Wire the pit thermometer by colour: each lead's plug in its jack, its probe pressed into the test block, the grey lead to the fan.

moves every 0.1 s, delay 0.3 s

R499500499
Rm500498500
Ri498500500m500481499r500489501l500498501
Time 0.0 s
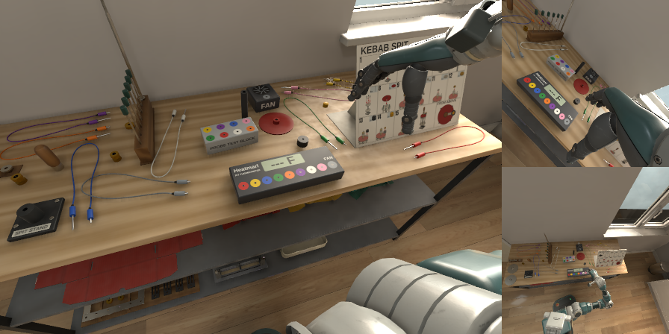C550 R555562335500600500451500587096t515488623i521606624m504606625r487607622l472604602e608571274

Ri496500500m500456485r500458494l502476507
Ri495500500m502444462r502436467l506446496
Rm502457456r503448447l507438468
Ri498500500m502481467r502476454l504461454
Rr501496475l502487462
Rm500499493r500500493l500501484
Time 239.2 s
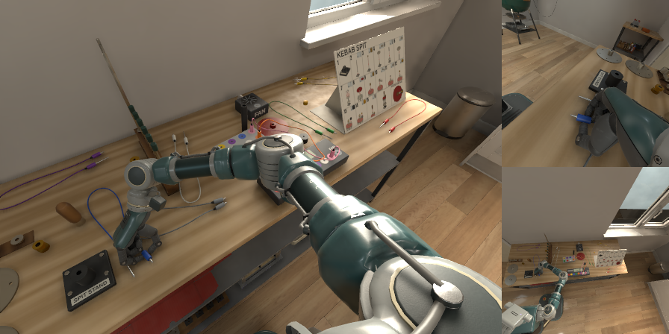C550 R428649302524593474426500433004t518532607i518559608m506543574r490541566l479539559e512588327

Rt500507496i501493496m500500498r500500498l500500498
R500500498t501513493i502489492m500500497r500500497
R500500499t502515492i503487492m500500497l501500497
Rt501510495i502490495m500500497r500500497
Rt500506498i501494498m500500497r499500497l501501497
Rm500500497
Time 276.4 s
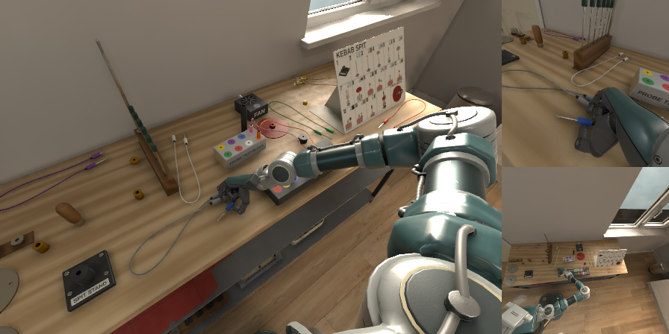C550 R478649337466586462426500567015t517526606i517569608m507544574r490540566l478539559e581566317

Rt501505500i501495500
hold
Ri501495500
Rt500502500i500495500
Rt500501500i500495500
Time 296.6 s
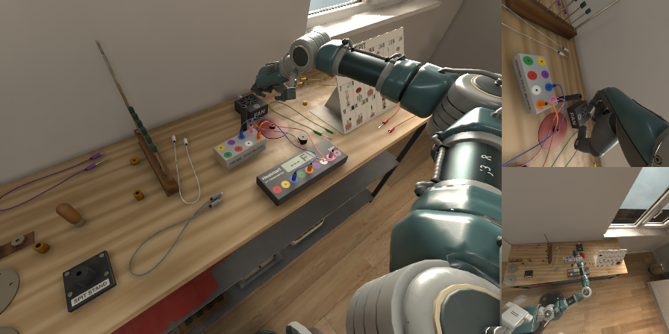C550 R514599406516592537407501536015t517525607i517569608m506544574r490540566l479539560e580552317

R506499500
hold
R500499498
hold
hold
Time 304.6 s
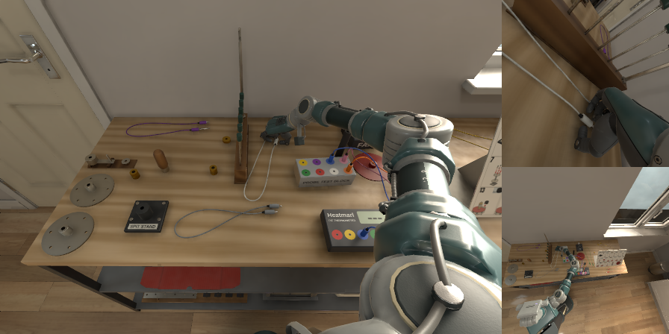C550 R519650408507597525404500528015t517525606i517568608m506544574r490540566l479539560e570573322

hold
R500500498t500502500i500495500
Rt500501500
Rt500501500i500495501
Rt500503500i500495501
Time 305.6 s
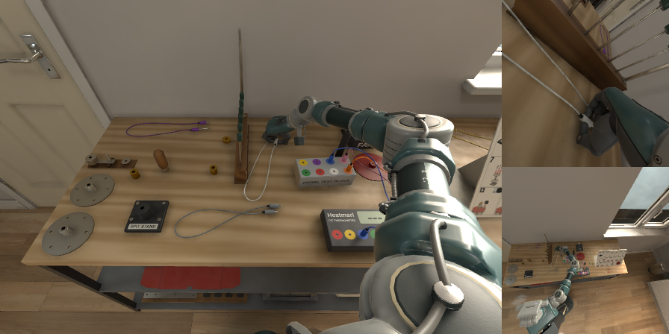C550 R519650408507597525404500528003t517533607i518558608m506544574r490540566l479539560e570573322

R500499499t502515491i503485491
Rm500500497r500500497l501501497
R500499498i503485491m500500497r500500497l501501497
Rt501510495i502489494m500500497
Rt501505498i501492497m500500497r500500497l500500498
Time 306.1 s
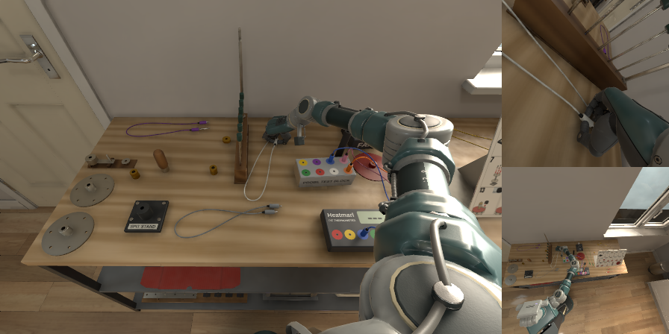C550 R519650408507597525404500528000t518535605i519557607m506544572r490540563l479539557e570573322

Rt501506497i501492496m500500497r499500497l500500498
Rt501508496i500490495m500500497l500500498
Rt501511495i501489494m500500497r500501498l500501498
Rt501513493i501487492m500500497r500501498
R500499499t502515492i502485491m500501498l500501499
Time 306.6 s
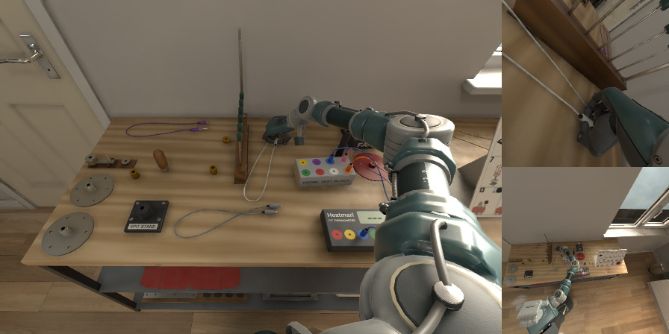C550 R519650408507597525404500528001t518535606i520557608m506544567r490540559l479540553e570573322

R500497498m500501498r500501499
R499494498l500501499
R499490499501500500500t502511495i502488493r500501499
R499485498t501507497i501492496r499501499
R499480498501499499500i501492496r499501499
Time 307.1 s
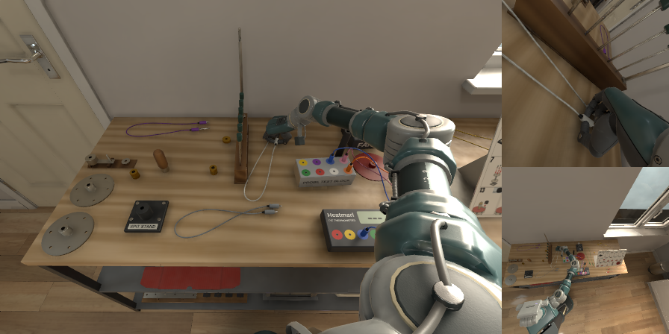C550 R519650408507597525404500528001t517535605i518556608m506545563r490541557l478541551e570573322

R499475498501499499500
R499472498502499500500
R499467498502499500500
R499462497502498500500
R498456497502498499500e507483498
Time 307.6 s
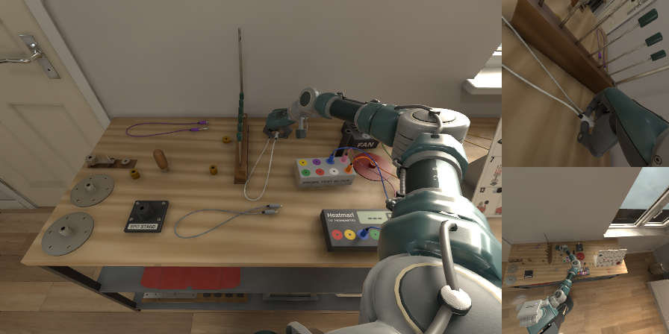C550 R519641408508596526404500527001t517535606i518557608m506545563r490543556l478542551e573569321

R498452497502498499500e508482496
R498447497503498500500e508483496
R498446497503498500500e506487497
R498452498502498499500e503488498
R498461498502498499500e501489500
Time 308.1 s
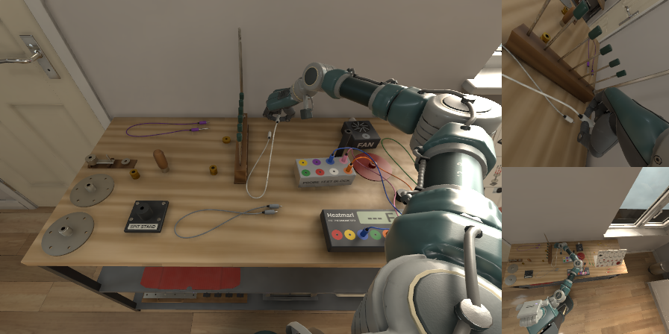C550 R519620408508595530403500524001t517535606i518557608m506545563r490543556l478542551e578561319

R498466499502498499500
R499466499502498500500
R498465498502498500500
R499465498502498500500
R498463499502498499500
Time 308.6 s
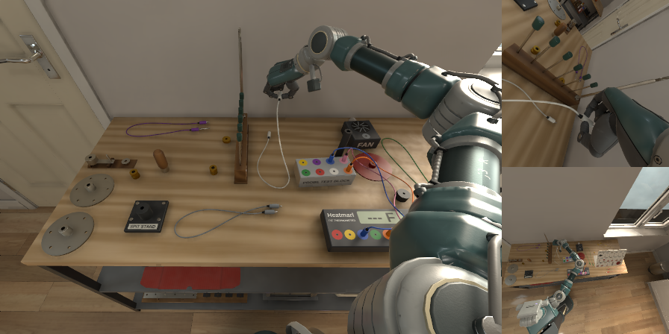C550 R518598408507593535402500520001t517535606i518556608m506545563r490543556l478542551e580554317

R498464499502498499500
R498464499503498500500
R499464499503499500500
R499463499503499500500
R498463499502498499500
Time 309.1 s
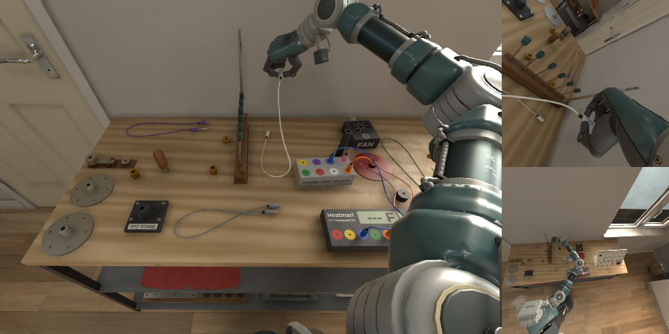C550 R517582408507592538401500517001t517535606i518556608m506545563r490543556l478542551e579551318

R498463499502498499500e492486503
R498464499503498499500
R498463499503498500500
R498464499502498500500
R498464500502498500500
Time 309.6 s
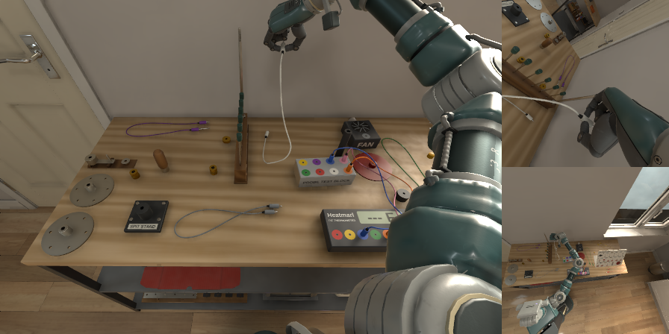C550 R517563408507590542401501514001t517535606i518556608m506545563r490543556l478542551e576546319

R498464499503498500500
R498464499503498500500
R499463498503498499500
R498464497502498499500
R498464496502499500500e487480501
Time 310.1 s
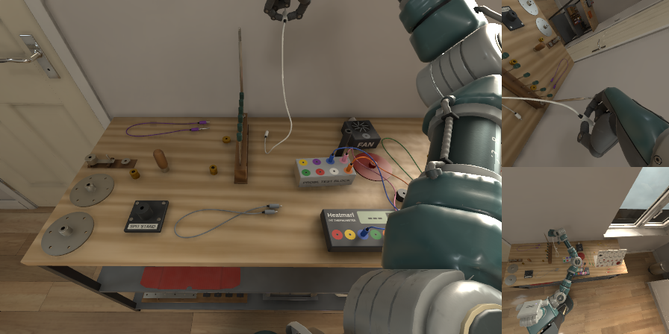C550 R516544409505588547401500510001t517535606i518556608m506545563r490543556l478542551e570538322

R498464496503499500500
R499464496503499500500
R498467495502498499500
R498468494502498500500
R498469492502498500500
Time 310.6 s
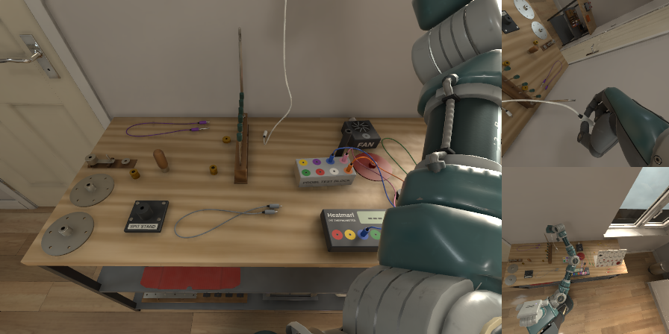C550 R516528408504586551400500508001t517535606i518556608m506545563r490543556l478542551e565530323

R499467491502499500500
R497460486503499500500
R495453479503498499500
R495452471503498499500
R495456467502498500500e496476488
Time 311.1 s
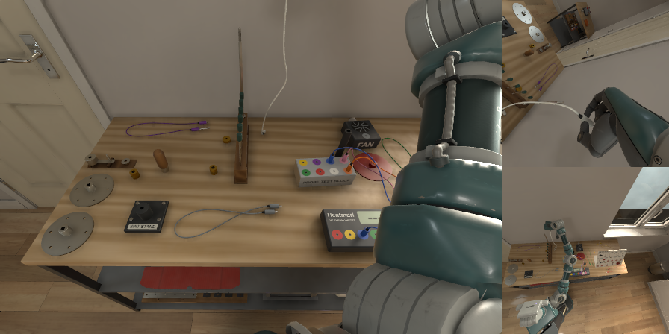C550 R515511406503585553400500505001t517535606i518556608m506545563r490543556l478542551e558522322

R496463463502499500500e505483488
R495467458502499500500e510488489
R492474453501499500500e514496491
R490480450e517499492
R488489447500499500500e520504493
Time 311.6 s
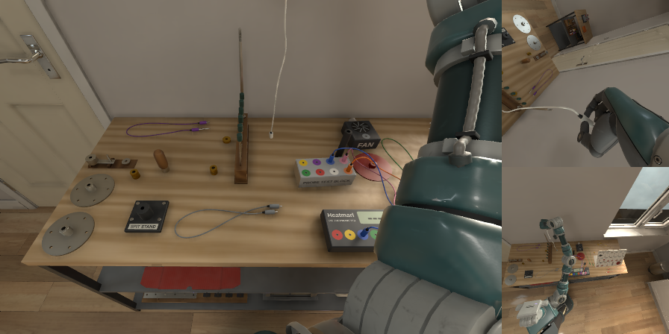C550 R513490391502582557400501502001t517535606i518556608m506545563r490543556l478542551e555510318

R487495445t502509496i502490495
R487501445t501511495i502489494
R487506446t502512494i503488493
R487511449t502514493i503487492
R487514452t502515492i503485490
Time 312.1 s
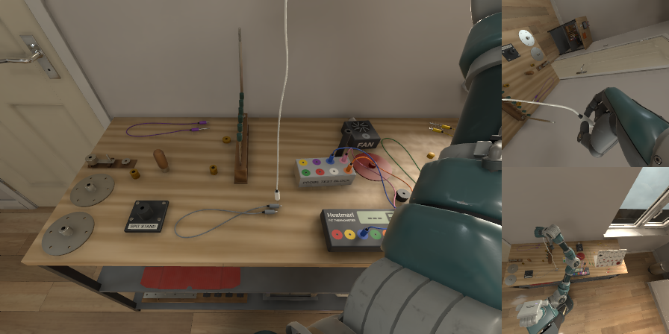C550 R507484364501581558400501501001t517535606i518556609m506545563r490543556l478542551e565511313

R487514457t502516492e513507496
R488514461e511505496
R489513466e509504497
R489513471t502513493i502486491r500501500e507505498
R490513476t502511494i501488492
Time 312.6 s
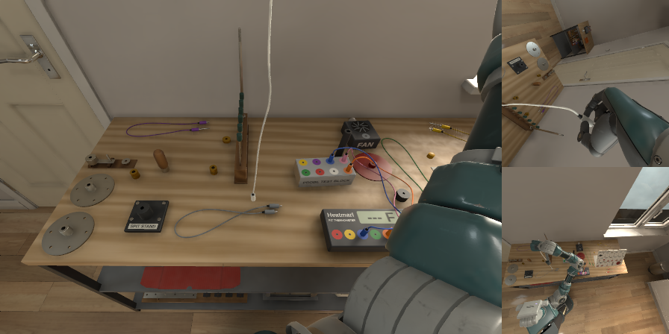C550 R501489343501581558400501501000t517535606i519556609m506545563r490543556l478542551e571514312

R491513480t502507497i501492495
R492512484
R493511488
R495508492
R498506495
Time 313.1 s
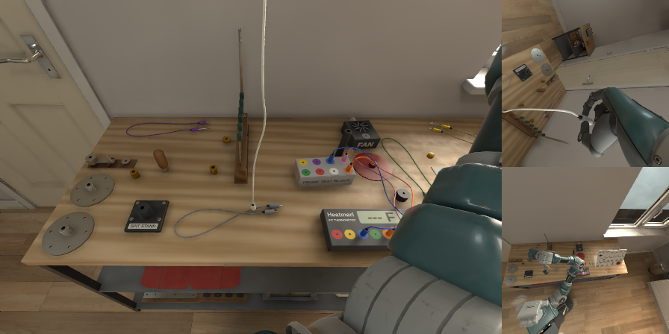C550 R496496331501581558400501501000t517535606i521556609m506545563r490543556l478542551e574515310

R499503497
hold
hold
hold
hold
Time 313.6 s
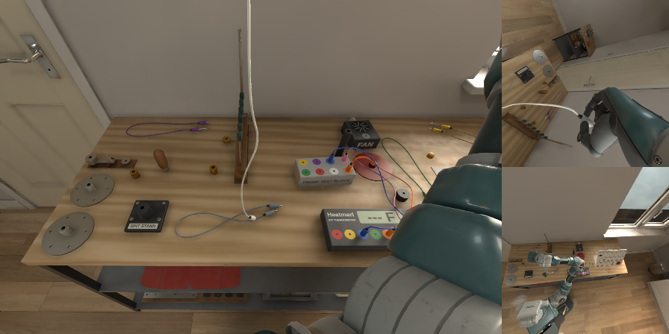C550 R495500329501582558400500501001t517535606i519556608m506545563r490543556l478542551e574517311

hold
R500500497
hold
hold
hold
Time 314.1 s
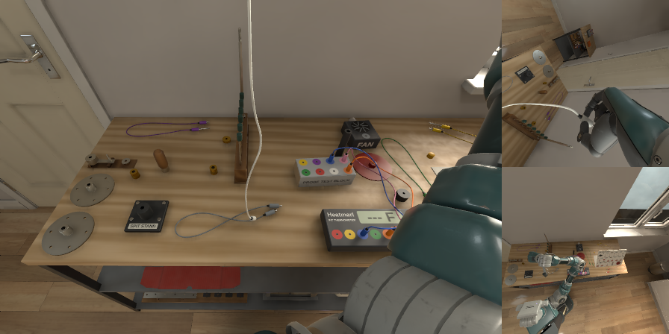C550 R495500329501582558400501501001t517535606i519556608m506545563r490543556l478542551e574517311

hold
hold
hold
hold
hold
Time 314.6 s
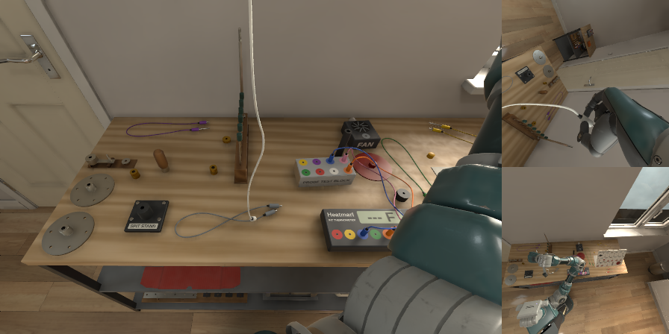C550 R495500329501582558400501501001t517535606i519556608m506545563r490543556l478542551e575517311

R499498499
R499490500
R499482502
R499479502
R499482503
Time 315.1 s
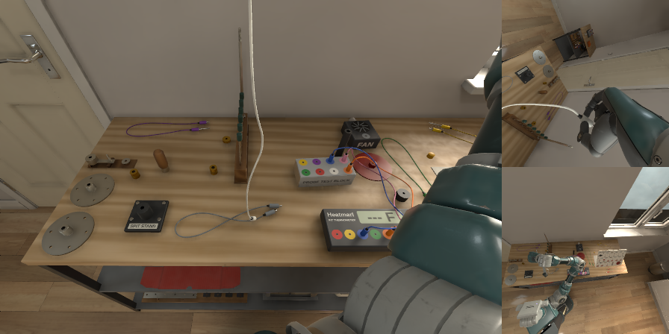C550 R495500329501582558400501501001t517535606i519556608m506545563r490543556l478542551e574517311

R500488501
hold
R500502498
R500508498
R503510499499500500500
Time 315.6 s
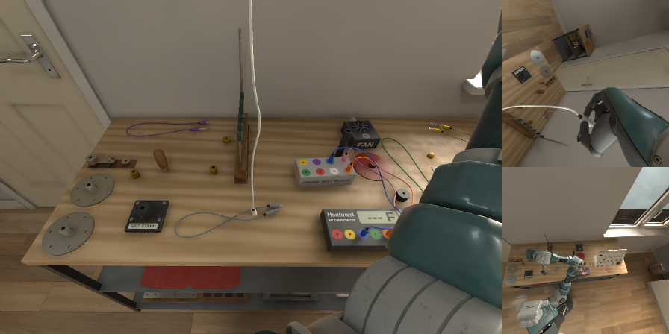C550 R495492331501582558400501501001t517535606i519556608m506545563r490543556l478542551e571512311

R507509499498499501500
R514510499496498501500e516513497
R521512500494497501500
R529517503492496501500
R534522507490494501500
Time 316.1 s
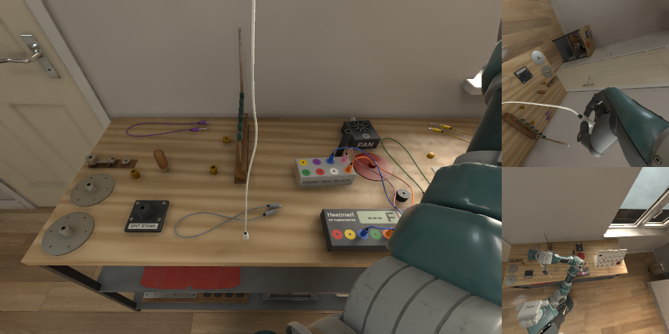C550 R497496331500583556400500500001t517535606i519556608m506545563r490543556l478542551e573515311

R537529512489493501500
R537534516487491501500t502508496i500493496
R534540519487490501500
R529541522488490500500
R521537520491491500500
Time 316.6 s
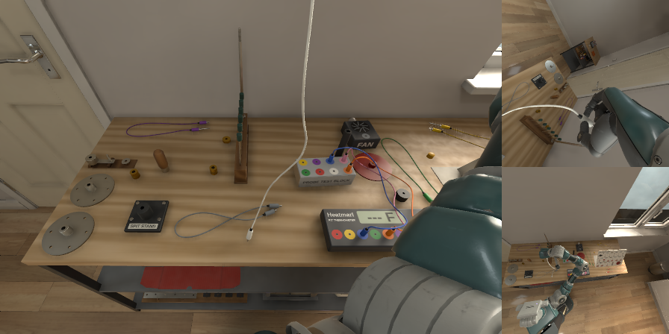C550 R512507334493590542400497491001t517535606i519556608m506545563r490543556l478542551e583527309

R513531516493492499500
R508527514495493499500
R507526513496494499500
R508526514496494499500
R508526513496494499500
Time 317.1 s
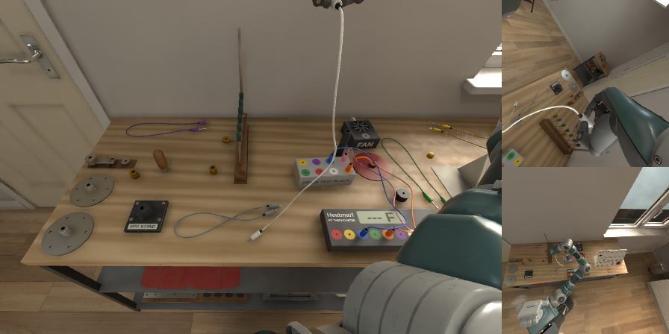C550 R524526344487596524403494476001t518535606i518557608m506545563r490543556l478542551e591541306

R507527514496493499500
R506527513496493499500
R505527512497493499500e501503499
R504527511498493499500
R503527510498493499500
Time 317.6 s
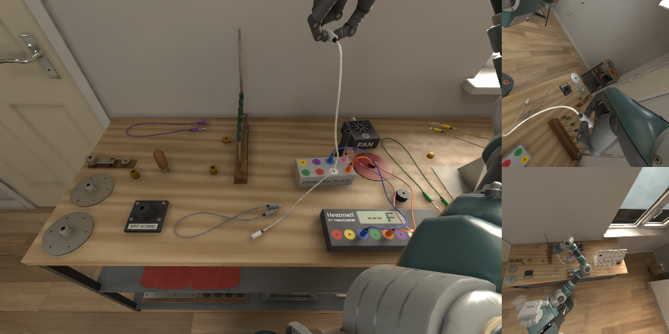C550 R528539351486598515407492465001t518534606i518557608m506545563r490543556l478542551e592545305

R501530510497493499500
R499539510498490499500
R496550510498487498500
R492558506499485498500
R489557502500485499500
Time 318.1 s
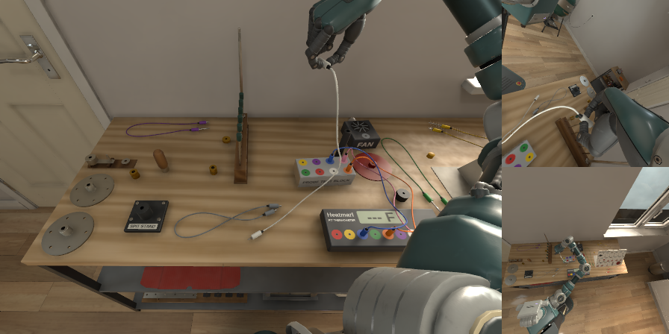C550 R529554357486599509412492454001t518535606i518557608m506545563r490543556l478542551e592547306

R488547497501487500500i502492496
R489535495501490500500t501510495i502490495e496503504
R489530494501492500500t501509496i502492496e497501503
R490528494502492500500t500508496
R490529493502492500500
